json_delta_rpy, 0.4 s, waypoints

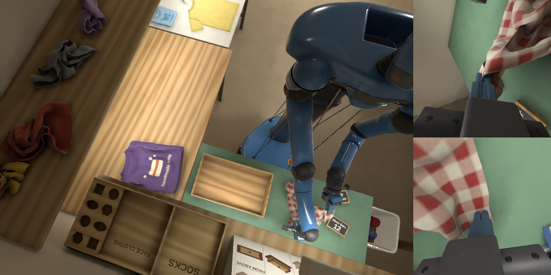R 599 80 14, 0 0 -100, 95 32 0, 1. L 455 203 129, 72 31 -62, -57 -25 -79, 3. Base. Camera 611 -430 1398, -25 -8 -96, -32 95 0

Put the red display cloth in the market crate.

{"right": {"position": {"x": 1.3, "y": 0.5, "z": -0.4}, "grip": 0.09}, "left": {"position": {"x": 1.0, "y": 0.3, "z": -0.7}, "rotation": {"roll": 0.0, "pitch": 0.1, "yaw": 0.0}, "grip": 0.00}, "base": {"forward": 0.1, "left": -0.1, "turn_left": 0.0}}
